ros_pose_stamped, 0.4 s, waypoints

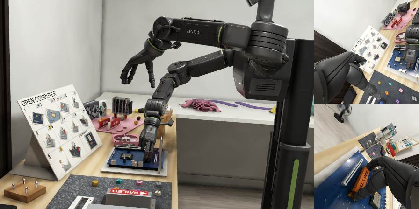R 465 116 42, 19 2 -98, -4 100 2, 67, tips 12 -4 105, 20 75 105, 5 75 105, -9 36 47, -18 35 43. L 493 295 351, 0 0 -100, -87 50 0, 81, tips 13 10 103, 18 -89 104, 3 -90 105, -11 -90 102, -24 -88 86. Base. Camera 396 1415 513, 3 -98 -20, -100 -5 6
right_pose: {position: {x: 0.4654, y: 0.1165, z: 0.0415}, orientation: {x: -0.017, y: 0.995, z: 0.010, w: 0.097}}
right_gripper: {position: 0.0666}
right_thumb: {thumb_x: 0.0117, thumb_y: -0.0044, thumb_z: 0.1048}
right_index: {index_x: 0.0197, index_y: 0.0747, index_z: 0.1053}
right_middle: {middle_x: 0.0054, middle_y: 0.0749, middle_z: 0.1053}
right_ring: {ring_x: -0.0086, ring_y: 0.0357, ring_z: 0.0471}
right_little: {little_x: -0.0183, little_y: 0.0351, little_z: 0.0427}
left_pose: {position: {x: 0.4928, y: 0.2952, z: 0.3510}, orientation: {x: -0.500, y: 0.866, z: -0.002, w: 0.000}}
left_gripper: {position: 0.0806}
left_thumb: {thumb_x: 0.0127, thumb_y: 0.0104, thumb_z: 0.1033}
left_index: {index_x: 0.0177, index_y: -0.0891, index_z: 0.1042}
left_middle: {middle_x: 0.0033, middle_y: -0.0896, middle_z: 0.1052}
left_ring: {ring_x: -0.0105, ring_y: -0.0901, ring_z: 0.1021}
left_little: {little_x: -0.0237, little_y: -0.0879, little_z: 0.0857}
base: {forward: 0.0000, left: 0.0000, turn_left: 0.000}

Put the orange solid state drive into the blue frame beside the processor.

right_pose: {position: {x: 0.4658, y: 0.1159, z: 0.0506}, orientation: {x: -0.018, y: 0.995, z: 0.013, w: 0.096}}
right_gripper: {position: 0.0694}
right_thumb: {thumb_x: 0.0116, thumb_y: -0.0057, thumb_z: 0.1047}
right_index: {index_x: 0.0199, index_y: 0.0770, index_z: 0.1054}
right_middle: {middle_x: 0.0054, middle_y: 0.0760, middle_z: 0.1053}
right_ring: {ring_x: -0.0088, ring_y: 0.0352, ring_z: 0.0468}
right_little: {little_x: -0.0180, little_y: 0.0351, little_z: 0.0426}
left_pose: {position: {x: 0.4942, y: 0.2953, z: 0.3504}, orientation: {x: -0.500, y: 0.866, z: -0.001, w: 0.000}}
base: {forward: 0.0001, left: -0.0002, turn_left: 0.000}
